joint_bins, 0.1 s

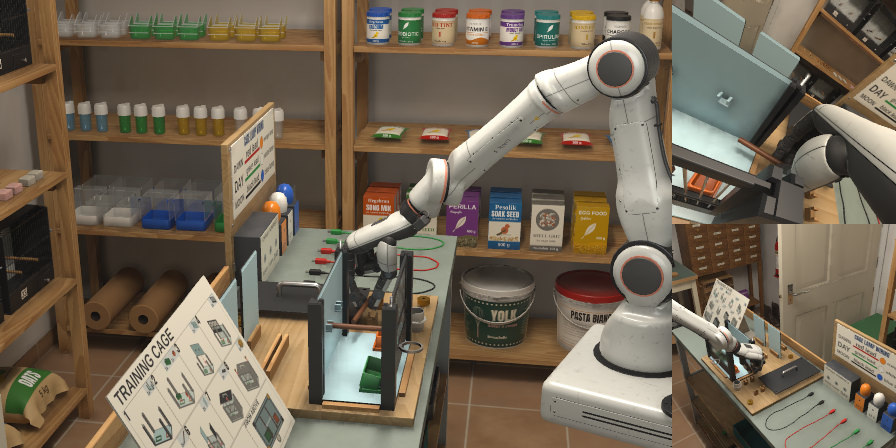R joints 0 6 127 49 16 -64, 595 66 85, 2 6 -100, 97 23 4, 3, tips 21 55 176, 33 79 178, 7 79 178, -14 58 83, -30 58 75. Torso joints 516. Base. Camera -323 1701 889, 49 -81 -32, -86 -52 -1

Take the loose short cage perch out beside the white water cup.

136 126 132 149 135 94 0 128 128 128 128 128 128 128 128 128 128 128 128 128 128 127 128 128 128 128
